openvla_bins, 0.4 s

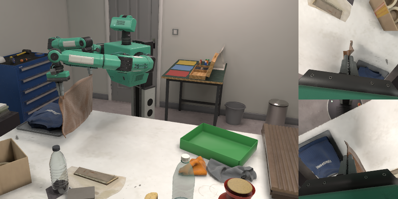R -412 -188 1939, 6 94 33, 85 12 -51, 3. L -483 -33 1523, 6 94 32, -100 3 9, 3. Base. Camera 1687, 2 -94 -35

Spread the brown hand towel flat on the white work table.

131 128 129 129 126 127 2 125 128 130 129 129 128 0 128 128 128
